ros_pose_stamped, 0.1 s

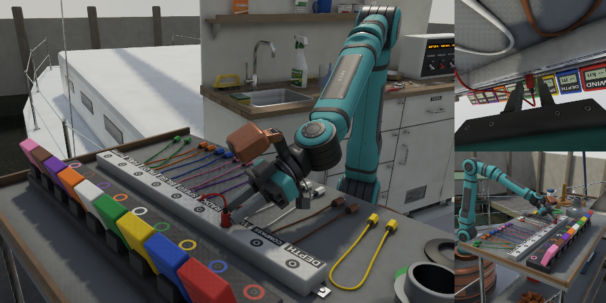R 824 -146 58, 72 -52 -47, 58 81 0, 28. Camera 1389 131 436, -83 -42 -37, -46 89 0
pose: {position: {x: 0.8241, y: -0.1456, z: 0.0583}, orientation: {x: 0.264, y: 0.815, z: -0.157, w: 0.492}}
gripper: {position: 0.0285}

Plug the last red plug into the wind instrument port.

pose: {position: {x: 0.7935, y: -0.1282, z: 0.0830}, orientation: {x: 0.263, y: 0.815, z: -0.158, w: 0.492}}
